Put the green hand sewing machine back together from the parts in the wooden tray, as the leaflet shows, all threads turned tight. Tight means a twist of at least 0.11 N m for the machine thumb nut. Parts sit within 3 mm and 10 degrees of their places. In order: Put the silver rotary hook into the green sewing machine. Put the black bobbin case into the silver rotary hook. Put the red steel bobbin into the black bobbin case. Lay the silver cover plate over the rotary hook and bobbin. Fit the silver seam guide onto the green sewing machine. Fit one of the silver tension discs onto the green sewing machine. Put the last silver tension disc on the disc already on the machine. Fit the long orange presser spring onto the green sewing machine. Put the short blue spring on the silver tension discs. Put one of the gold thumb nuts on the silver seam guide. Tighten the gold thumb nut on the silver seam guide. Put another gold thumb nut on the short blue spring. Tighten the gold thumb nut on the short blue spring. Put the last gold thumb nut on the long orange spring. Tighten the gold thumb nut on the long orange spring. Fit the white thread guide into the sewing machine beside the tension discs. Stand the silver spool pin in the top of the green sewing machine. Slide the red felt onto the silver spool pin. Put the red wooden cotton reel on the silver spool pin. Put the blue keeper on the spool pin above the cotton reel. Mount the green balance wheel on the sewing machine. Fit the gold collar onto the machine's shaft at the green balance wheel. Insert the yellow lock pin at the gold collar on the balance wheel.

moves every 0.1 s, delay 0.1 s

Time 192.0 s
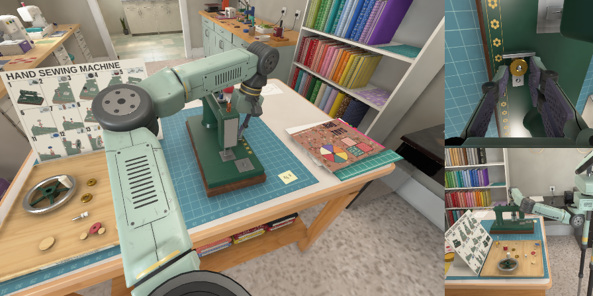C544 R511600375476597493407475473029e456549323 E483543

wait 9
R500500500500500500471
hold
hold
hold
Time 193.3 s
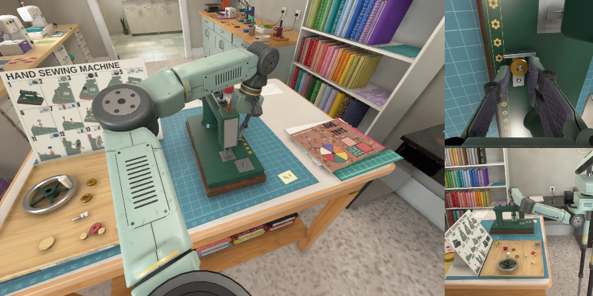C544 R511600375476597493407475473025e456549323 E483543

hold
hold
hold
hold
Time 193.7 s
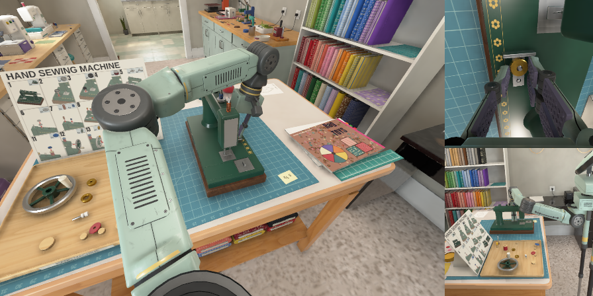C544 R511600375476597493407475473024e456549323 E483543

hold
R500500499500506500500
R501500499500512500500
R501500499500515500500
R501500499499515501500
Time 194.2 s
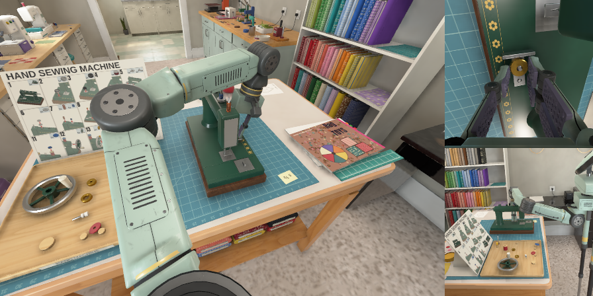C544 R511600375476597496404475484024e455549322 E483543

R500500499499510501500
hold
hold
hold
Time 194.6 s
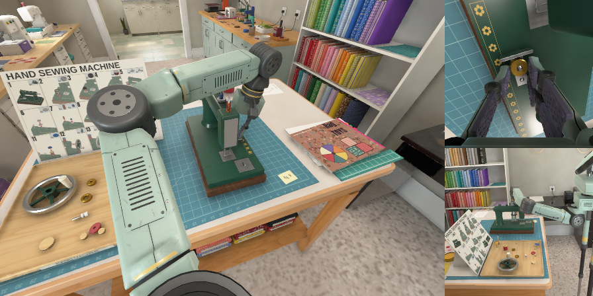C544 R511600375475597499403475494024e454549322 E483543

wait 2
R500500499499501500510
R500500499499501500506
R500500500500500501500
R500500500500500501500
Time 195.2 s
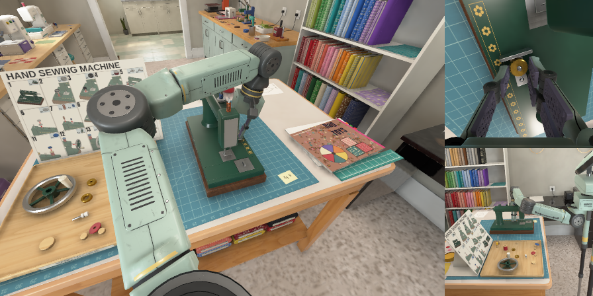C544 R511600375476597499403476495031e454549322 E483543

hold
hold
hold
hold
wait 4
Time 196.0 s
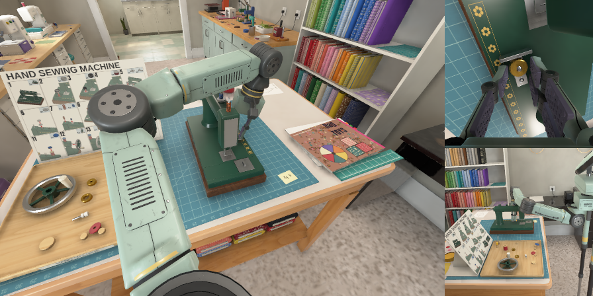C544 R511600375475597499403475495031e454549322 E483543

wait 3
R501498500
R504488499500497500500
R507478498501493500500
R509480496503482501500
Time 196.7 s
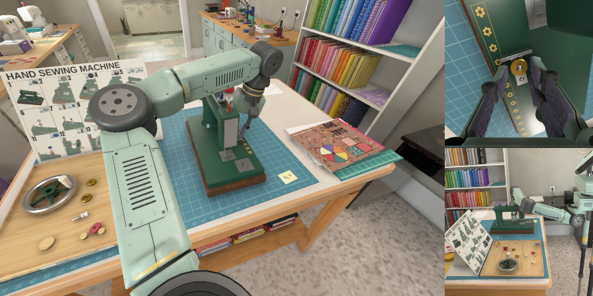C544 R513596375475597498404475492030e456547322 E483543

R510488492504472501500
R510493490504467501500
R508494490505467502500
R508495489505467503500
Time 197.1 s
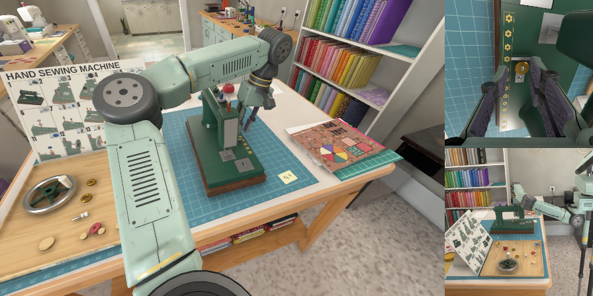C544 R517591371475597493416475451030e460542322 E483543

R508496489505467503500
R507497488505467503500
R506497487504467504500
R506497486505466504500e505486494
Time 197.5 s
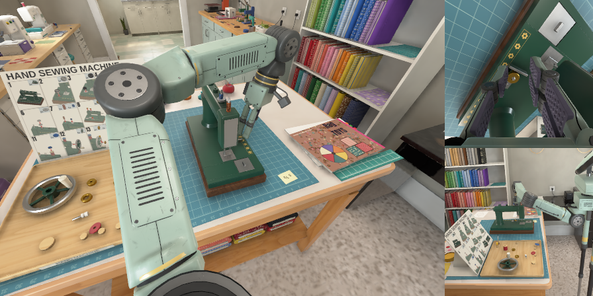C544 R520589366475596488452477415031e462538320 E483543

R506497485505466505500e503487493
R505497483506466505500e498497497
R504497483506467505500e495500498
R502497482505468505500e493502498
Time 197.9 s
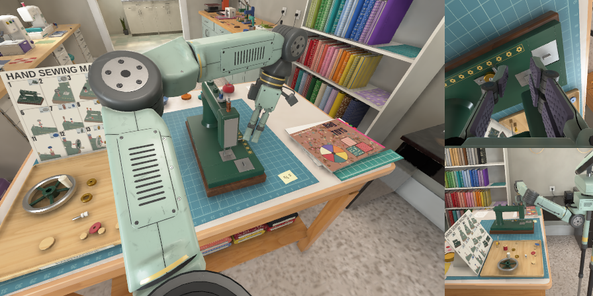C544 R522588359475596484503484401030e462535319 E483543

R502497478506467505500e491500496
R500498472507466505500e486500493
R496498467507468505500e481501491
R490498460508471504500e472502485
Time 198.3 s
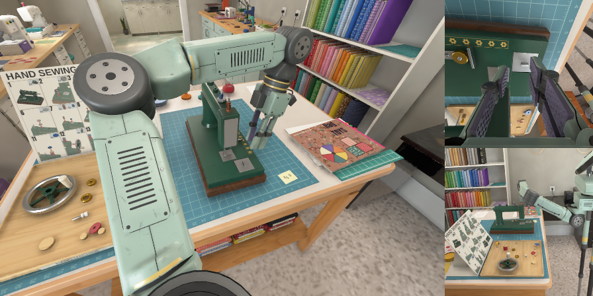C544 R522587348477596482550496414031e456535316 E483543

R484498453509475502500e463505480
R478498451509484499500e459503472
R473499453508491498500e458500464
R467501455507497497500
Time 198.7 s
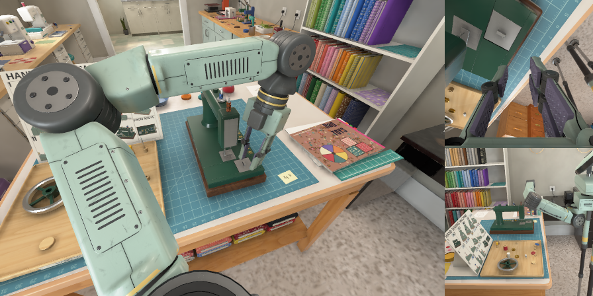C544 R514586328481598489575508434031e438536303 E483543

R463503460506501496500
R457505467506500496500
R453506475505498496500e456523443
R450508487503494496500e462525440
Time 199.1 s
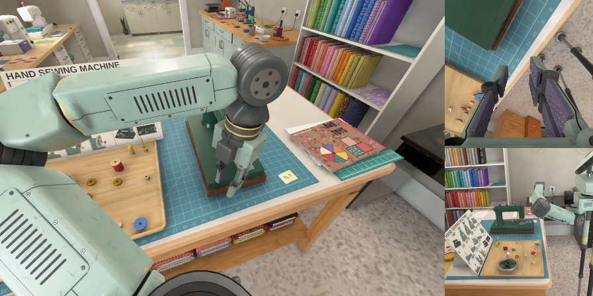C544 R497588312487599500577510437031e418543281 E483543

R446511499501489496500e470519434
R446512510499484496500e480516444
R449511516498482497500e490506455
R450512521498481498500e497498466
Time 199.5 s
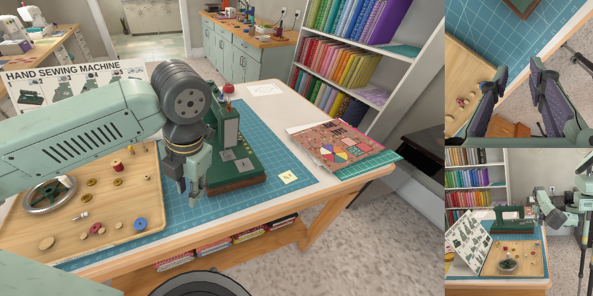C544 R474592313494600500588505453031e408551257 E483543

R450511524498481499500e498500479
R449511525498483499500e498504489
R449511525498485499500e497508495
R449511523499488500500
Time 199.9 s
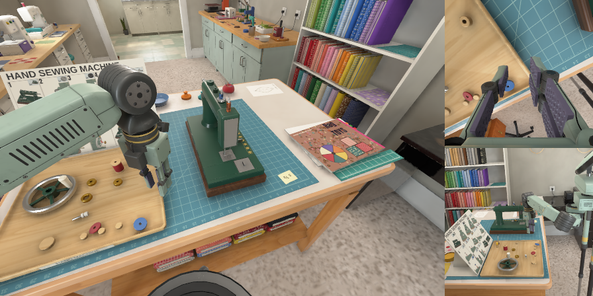C544 R452597323498600494598501478031e407552251 E483543

R448510522499491500500
R449509520499493500500e500499500
R449509518500495500500e503491500
R454507515501497501500
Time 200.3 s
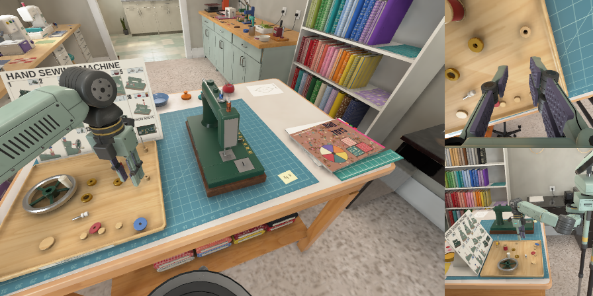C544 R430602332500600492600499492031e406553251 E483543

R464505511
R481503506
R493501503
R499500501
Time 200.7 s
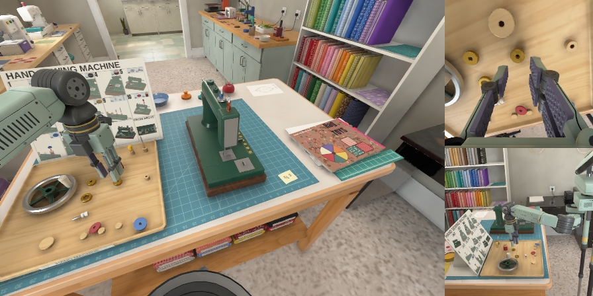C544 R418603336500600493600499494031e406554252 E483543

hold
R500502500500500500508
R501513501
R501523501500501500500
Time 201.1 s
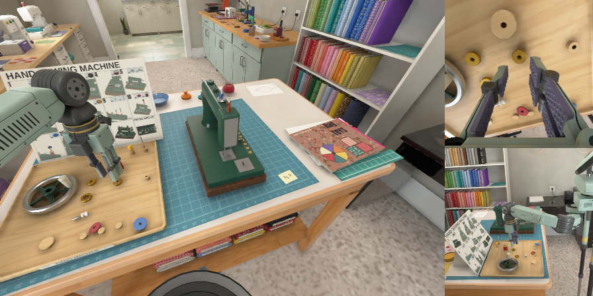C544 R418604336500600493600500494033e406555252 E483543

R500523501
R500517500
R500509500
hold
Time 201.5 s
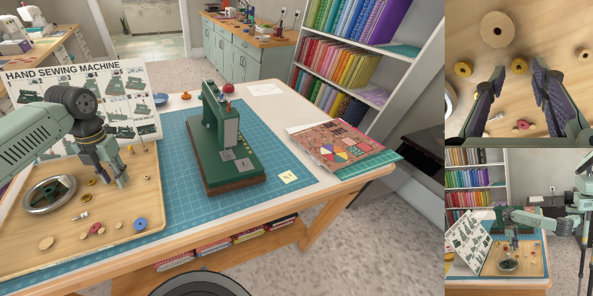C544 R418613337500600493600500493039e405558252 E483543

R500500500
hold
R500500500501500500482
hold
hold
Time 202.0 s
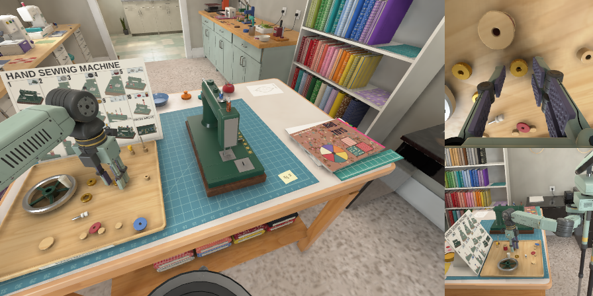C544 R418613337500600494600500493033e405558251 E483543

hold
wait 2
R500500500500500500496
hold
hold
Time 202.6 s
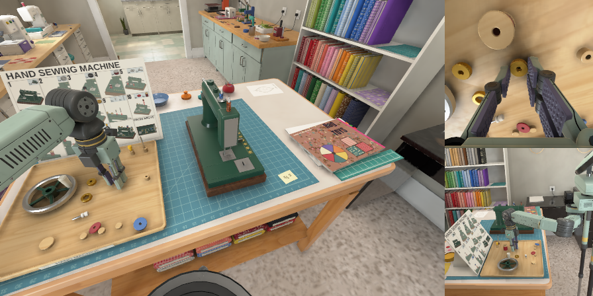C544 R418613337500600494600500493024e405558251 E483543

hold
hold
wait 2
R502486501500499500500
R507471503500497500500
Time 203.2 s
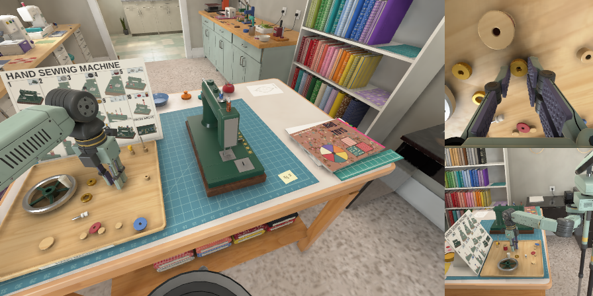C544 R418611337500600494600500493024e405557251 E483543

R518466507500491501500
R528467511500485501500
R533469513499483500500
R535470514499482500500
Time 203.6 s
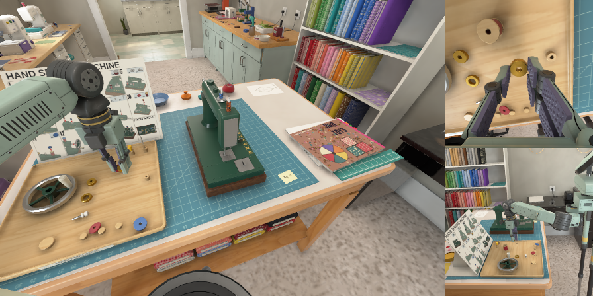C544 R429596341500600493599501513024e409547258 E483543

R535470515499482501500
R535469515499483501500
R536467515500483501500e512488526
R535468514500483501500e512491526
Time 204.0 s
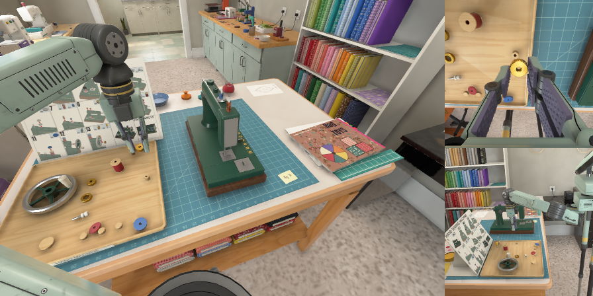C544 R445582347500600492592503539024e415538268 E483543

R534470514500482500500e513491526
R534470514501482499500e513492525
R532473513502483498500e514489518
R531475512503483498500e512493516
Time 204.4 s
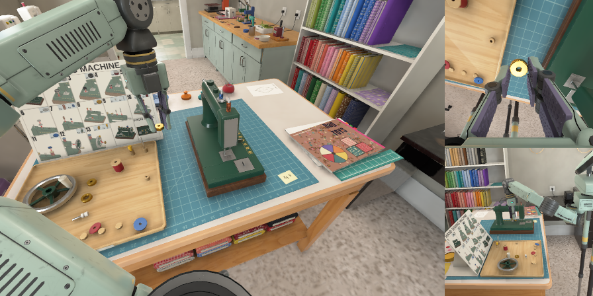C544 R460569353503600494578502562024e422534278 E483543

R531476511504483497500e509498516
R530479511504483496500e509496513
R531480512503483495500e509499516
R532481512503483496500e511500519
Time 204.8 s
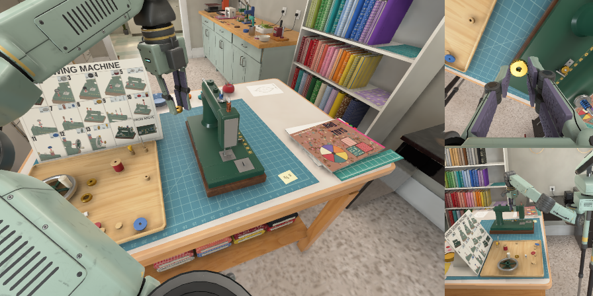C544 R474559358509600501559494580024e426532285 E483543

R535480514501483497500e516500525
R537480515499483499500e524493526
R540481516498483501500e532490530
R539485515496484503500e536492531
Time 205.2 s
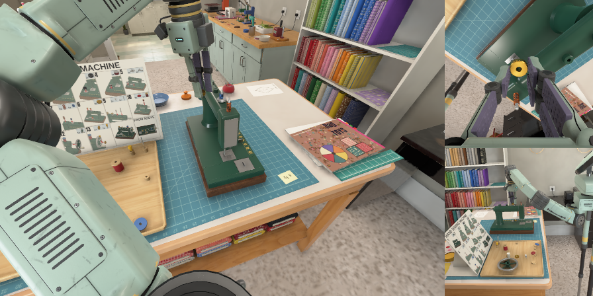C544 R490550364510599502536494593024e437530297 E483543

R531497513496488503500e529495524
R520507509498493502500e516499514
R509507504499497501500
hold
